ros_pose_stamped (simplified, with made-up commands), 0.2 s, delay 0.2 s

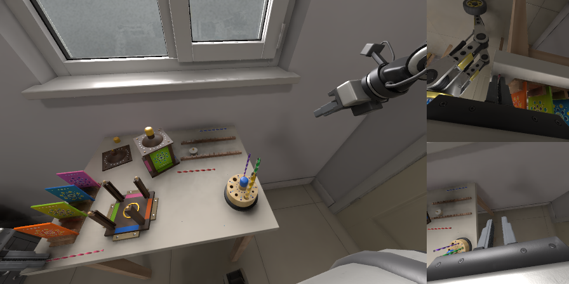R 389 -421 254, 57 -1 -82, -2 -100 0, 18. L 285 381 15, -7 -67 -74, 99 -11 0, 3. Base. Camera 120 -21 472, 71 -18 -68, -25 -97 0
right_pose: {position: {x: 0.3894, y: -0.4207, z: 0.2545}, orientation: {x: 0.954, y: -0.008, z: 0.301, w: 0.004}}
right_gripper: {position: 0.0182}
left_pose: {position: {x: 0.2850, y: 0.3815, z: 0.0153}, orientation: {x: 0.695, y: 0.622, z: -0.269, w: 0.242}}
left_gripper: {position: 0.0034}
base: {forward: 0.0000, left: 0.0000, turn_left: 0.000}

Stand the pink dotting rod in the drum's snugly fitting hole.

right_pose: {position: {x: 0.3897, y: -0.4205, z: 0.2545}, orientation: {x: 0.954, y: -0.008, z: 0.300, w: 0.004}}
left_pose: {position: {x: 0.2858, y: 0.3784, z: 0.0463}, orientation: {x: 0.682, y: 0.634, z: -0.278, w: 0.235}}
left_gripper: {position: 0.0003}
